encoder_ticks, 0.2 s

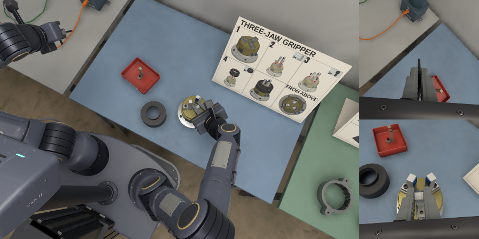R joints 30 2 18 126 43 38 69, 406 -168 1038, 42 61 -67, 86 -50 8, 13. L joints -68 -28 -26 109 -61 87 78, 361 302 1235, 61 21 -77, 60 -76 27, 4. Torso joints 519. Base. Camera 120 -241 1915, 23 12 -96, 46 -89 0
2393,2070,2250,3484,2536,2485,2838,13,1278,1727,1757,3289,1358,3039,2935,4,519,0,0,2048

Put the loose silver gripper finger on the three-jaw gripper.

2382,2095,2249,3451,2475,2508,2929,0,1278,1727,1757,3289,1358,3039,2935,0,519,0,0,2048
